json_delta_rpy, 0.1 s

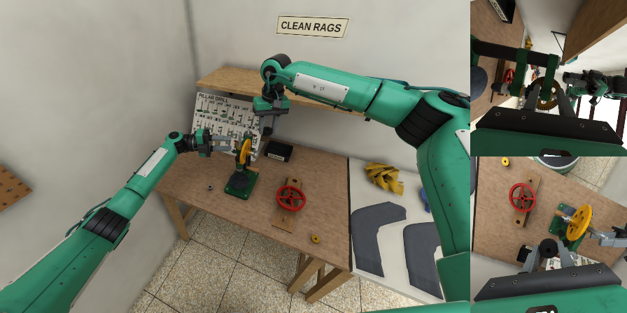R 681 -172 319, 1 0 -100, -6 100 0, 36. L 707 -29 244, -13 -99 1, 1 1 100, 36. Head -5 42. Camera 140 -8 692, 74 -6 -67, -9 -100 0

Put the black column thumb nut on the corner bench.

{"right": {"position": {"x": -15.9, "y": -14.2, "z": -10.7}, "rotation": {"roll": 0.0, "pitch": 0.1, "yaw": -2.7}, "grip": 0.00}, "left": {"position": {"x": 0.0, "y": -0.1, "z": 0.0}}}
